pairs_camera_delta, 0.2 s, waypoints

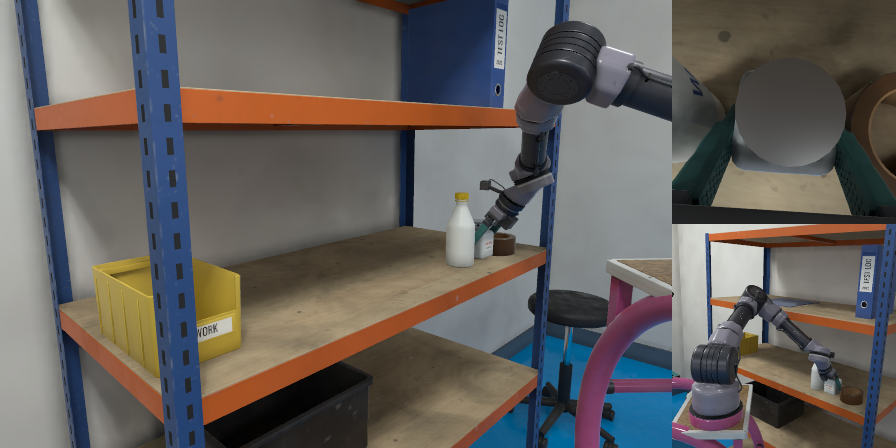R 388 59 1315, -40 72 56, 71 -14 69, 66. Camera 339, -1 -98 -18

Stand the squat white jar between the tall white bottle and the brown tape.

position x=+0 y=+5 z=+1 rotation rx=+0.0 ry=+0.0 rz=+0.0 grip=+14
